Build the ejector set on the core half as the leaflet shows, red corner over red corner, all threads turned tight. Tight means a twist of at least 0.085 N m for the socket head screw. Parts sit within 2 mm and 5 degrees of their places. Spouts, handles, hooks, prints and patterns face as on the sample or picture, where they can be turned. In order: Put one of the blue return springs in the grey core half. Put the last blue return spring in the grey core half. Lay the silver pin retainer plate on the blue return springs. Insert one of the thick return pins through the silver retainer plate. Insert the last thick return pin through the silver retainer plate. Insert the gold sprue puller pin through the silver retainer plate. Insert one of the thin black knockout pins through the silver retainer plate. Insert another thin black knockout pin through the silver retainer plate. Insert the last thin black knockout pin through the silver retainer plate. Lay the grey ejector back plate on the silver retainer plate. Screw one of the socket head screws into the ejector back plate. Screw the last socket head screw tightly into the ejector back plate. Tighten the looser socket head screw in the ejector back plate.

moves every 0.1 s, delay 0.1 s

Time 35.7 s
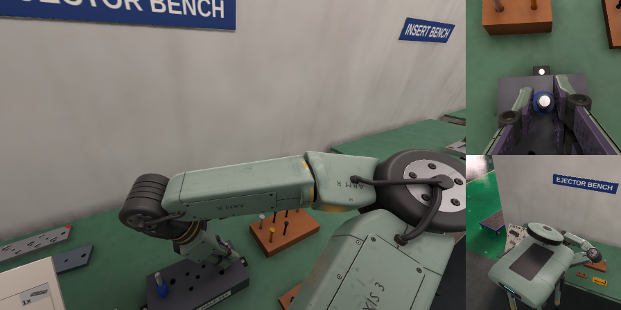C529 R499606313547586518535500406019e559540293

hold
hold
hold
hold
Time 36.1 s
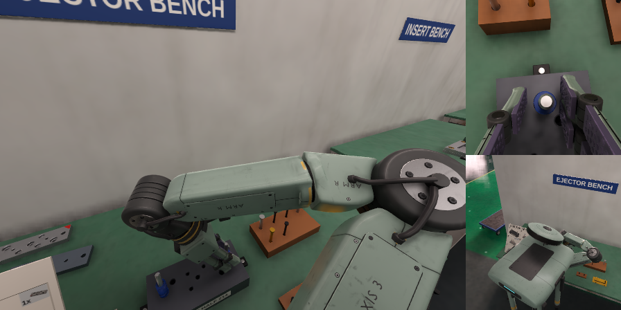C529 R499606313547587518534500406033e559540293

hold
hold
R500494500499497501500
R500487500498493503500
R500476500497488505500
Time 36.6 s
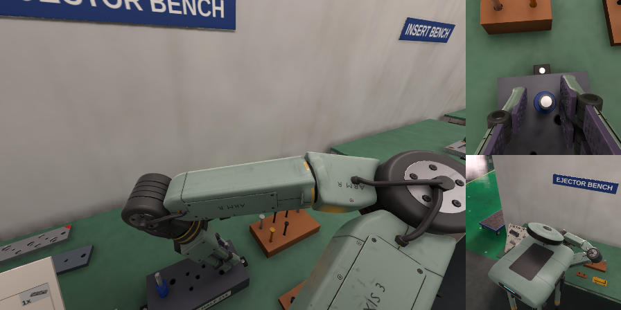C529 R499604313544588518538500408033e561541292

R499468500496484507500
R495465500495483508500e515509486
R490467501495484508540e508500487
R479475502496488506540e494490499
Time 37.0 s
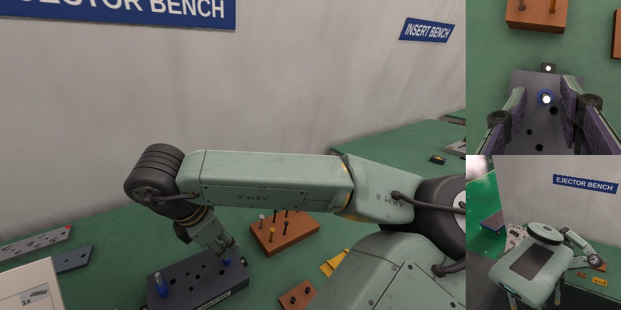C529 R497590313530593521558500419034e567544286

R467485503497492505540
R453495504497497504540
R445500505496500504537e458480533
R440502505497501504500e452492544
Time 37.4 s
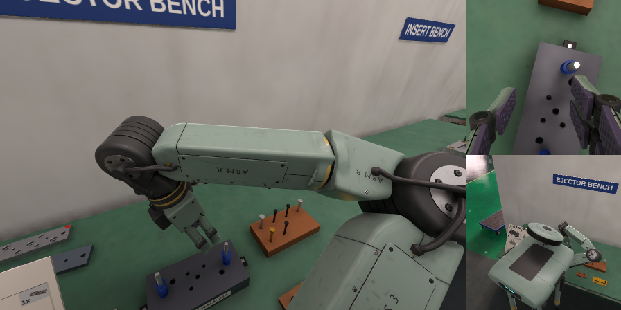C529 R483586315524595519563500423059e560539291

R439502505497502505500e450498543
R440502505497502505500e449503540
R441502504497501504500e448507537
R439504505497501504500e447506531
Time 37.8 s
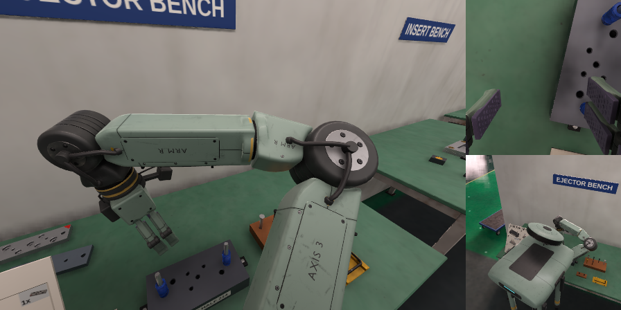C529 R458587317519597514562500421083e539536308

R441505506498502504500e449503523
R440507506498502505500e447514525
R442510506498502505500e449518523
R441514508498503504500e448515517
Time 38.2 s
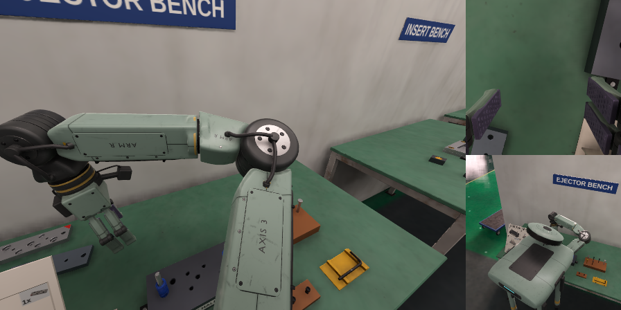C529 R430590319513599509559499420083e511541322

R442514508499503504500e450509509
R442515507499503504500e451510506
R442515508499503504500e451512504
R442515509499503504500
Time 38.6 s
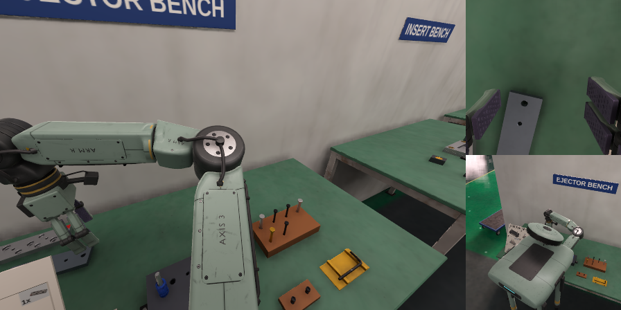C529 R409595322510599506556500417083e496544324

R443515509499502504500
R442515509499502504500
R443515508499503504500
R443516508499503504500
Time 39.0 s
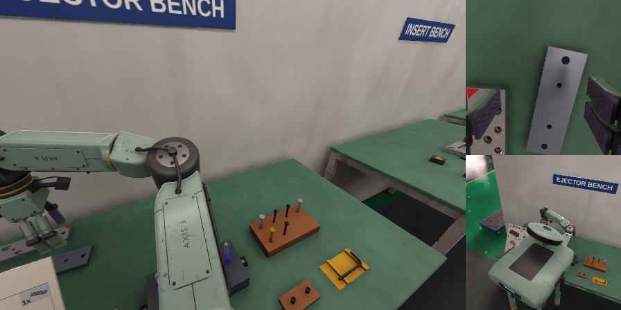C529 R383601326506600503553500415083e469551323

R443515508499503504500
R447515508499502503500
R453512507499502503500
R465509506500502503500
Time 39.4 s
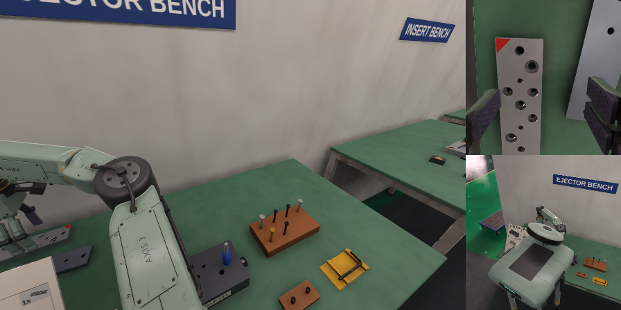C529 R364607328503600500550499414083e453557317

R477506505
R489504503
R496502501500500501500
hold
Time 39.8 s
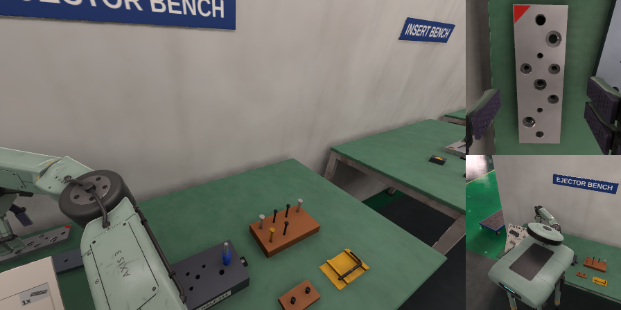C529 R355609329501600500549500413083e442561311

R501500501
hold
hold
R500503501
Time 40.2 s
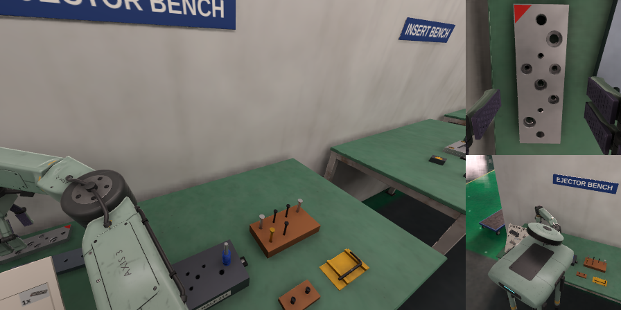C529 R355609330500600500549500413083e443561311

R499508501500501500500
R499515502
R499519501500501500488
R499521502
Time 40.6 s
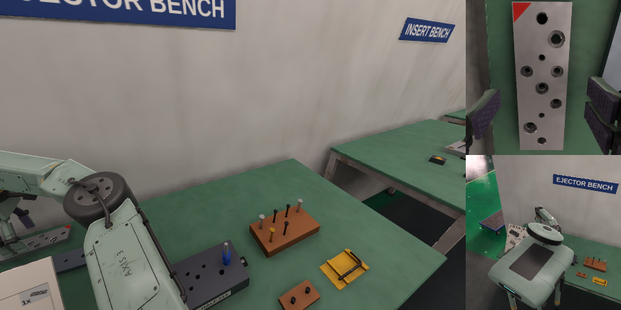C529 R355613330500600500548500412083e442562311

R500520501500500500463
R500515500
R500507500
hold
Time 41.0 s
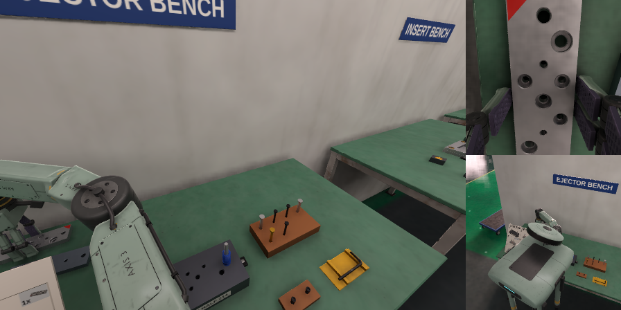C529 R355620330500600500548500412058e443566313

hold
hold
R500495500
R500490500
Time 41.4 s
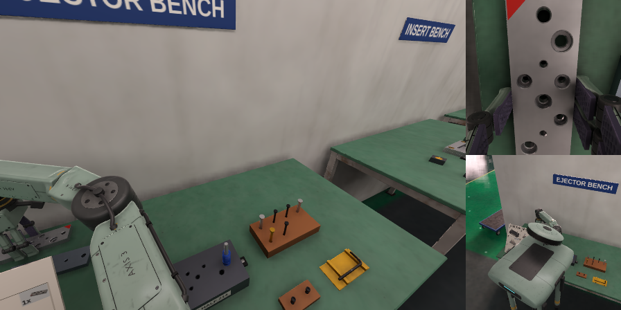C529 R355620330500600500548500412058e443566313

R500483500
R501478500500499501500
R506476500501494501500
R514481500501488500500
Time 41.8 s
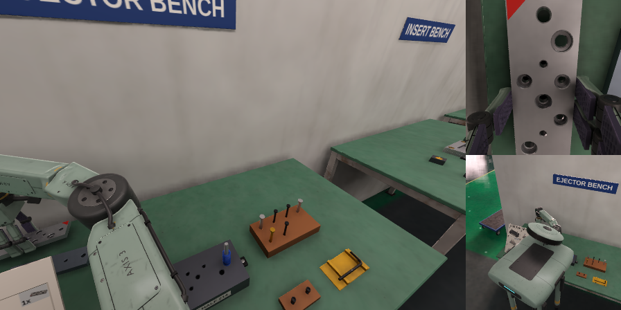C529 R356614331500600500551500414058e444563313

R523484501500480500500
R530486502499474500500
R535485503499469500500
R539485502500466500500
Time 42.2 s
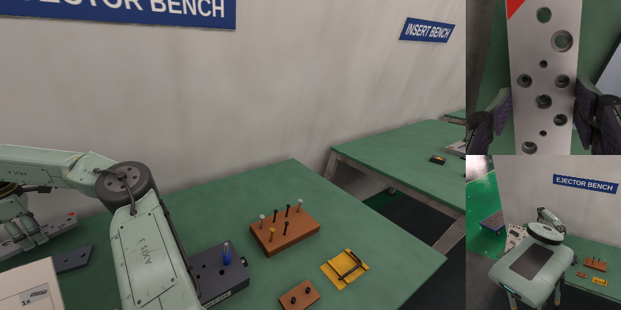C529 R365610331500600500573500432058e452560317

R539484502500466500500
R539484502500466500500
R538484502500466499500
R539485502500466499500
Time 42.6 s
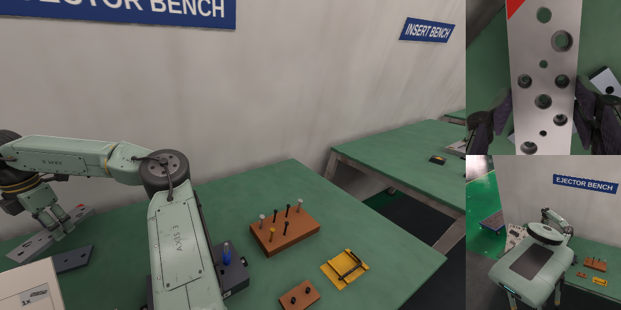C529 R381605332499600501597501475058e469557324

R539485502499465499500
R539485502499465500500
R539485502499465500500
R539485502500465500500
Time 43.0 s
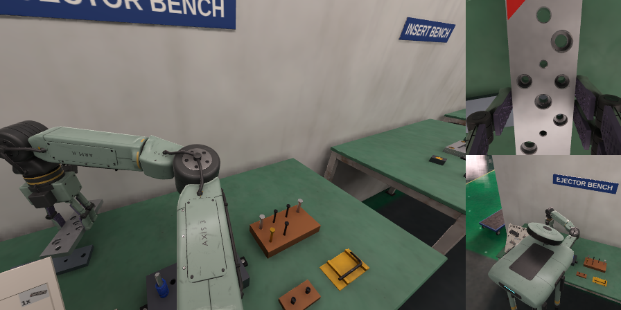C529 R399599333500600500595500531058e488556329

R539485503500465500500
R539485503500465500500
R540484502499465499500
R538485502500466499500e533498497
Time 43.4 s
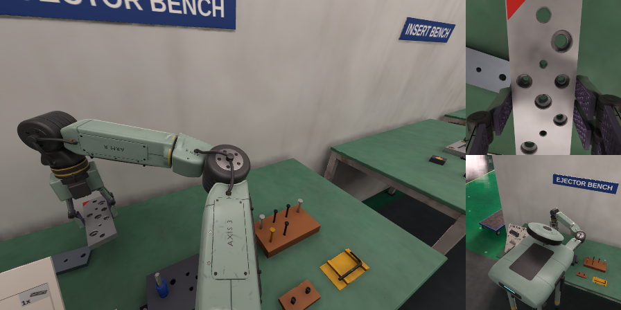C529 R415594334500600500569500573058e502557330

R539485502500466500500e536493494
R539485503500466500500e536494493
R539484503499465500500e536490490
R538487504500466499500e533496491
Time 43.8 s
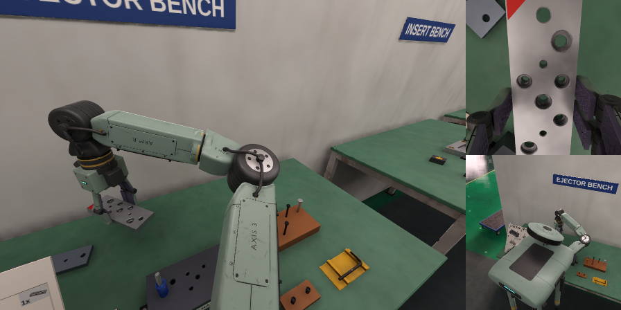C529 R430590335499600500526500597058e517555327

R537489507500465499500e532495489
R534492511500466500500e529498490
R531495515500468500500e526498490
R525498515500473500500e521496490
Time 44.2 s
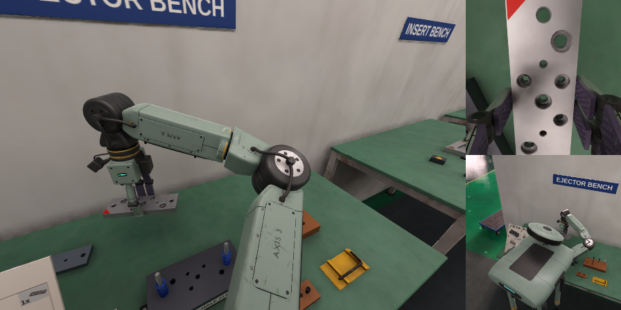C529 R445587339499600500478500598058e529554323

R519499512500480499500e514497493
R512498508500487499500e508499496
R505497504500493500500e503501499
Re501500500
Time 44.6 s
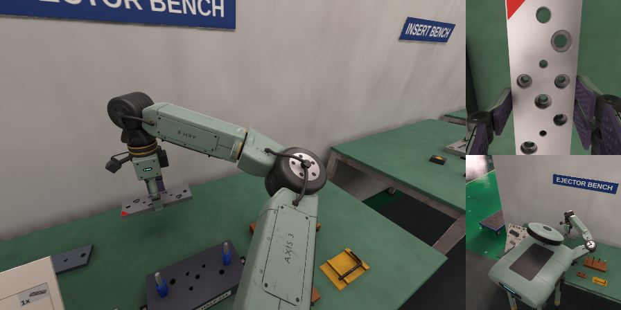C529 R450588343500600500457500590058e534554321

hold
hold
hold
hold
B496498500
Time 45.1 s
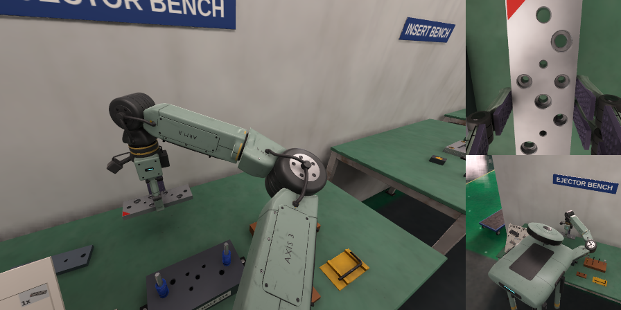C529 R450588343500600500457500590058e534555321

B485493500
R501496499 B470486501
B458480502
B451477502
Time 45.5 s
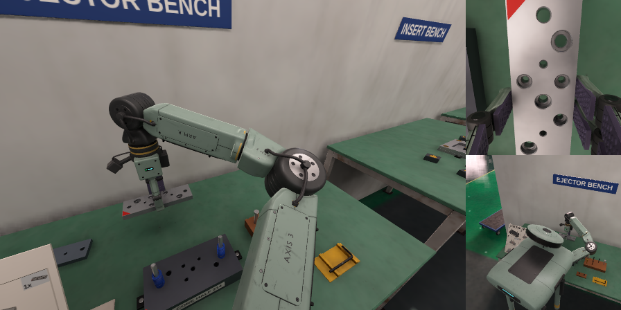C529 R450588343500600499457501590058e534555321

B452477501
B457480501
B471486501
B486493501
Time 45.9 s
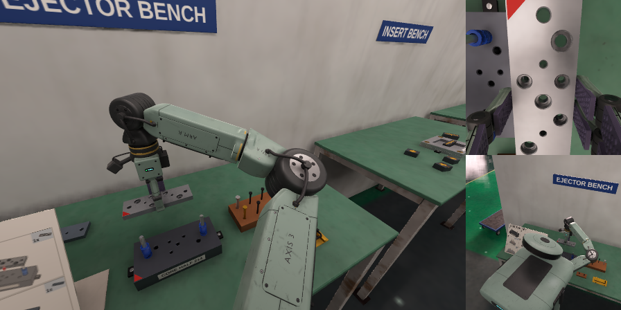C529 R450588343500600500457500590058e533555322

hold
hold
hold
hold
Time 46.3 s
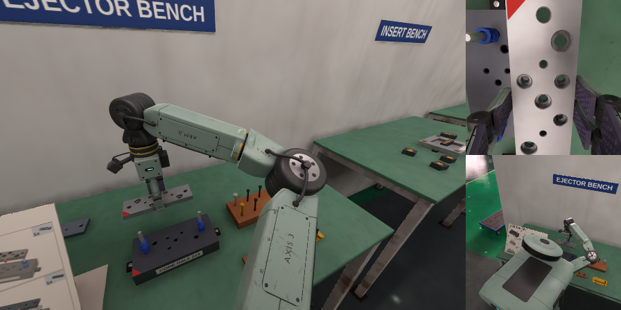C529 R450588343500600499457501590058e534555321

hold
hold
R504497495
R508497490
R514497484
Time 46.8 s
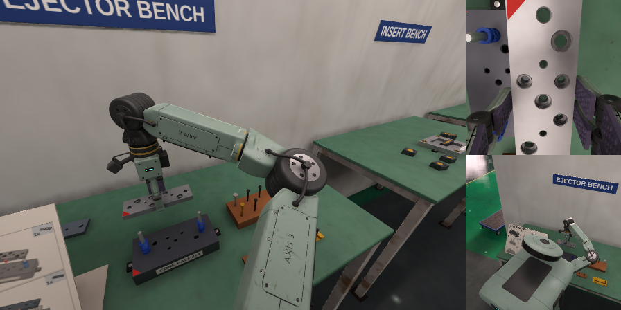C529 R451588342500600500457500590058e535555320

R518498479
R520498475e523497486
R520498475e525488480
R516500480e520488482
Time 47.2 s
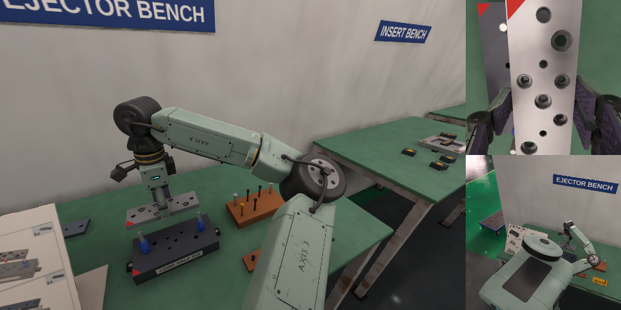C529 R458589333500600500457500590058e544554315

R512502485e514495488
R506505492e508501495
R503507497e504503499
R501510500e502505501
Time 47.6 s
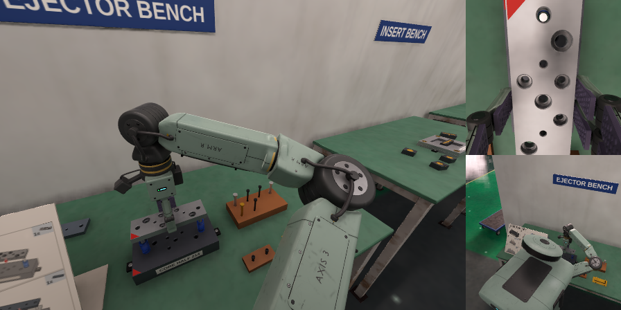C529 R463591328500600500457500590058e549553312

R500514499e501507502
R500515499e502506501
R500512499
R500507499
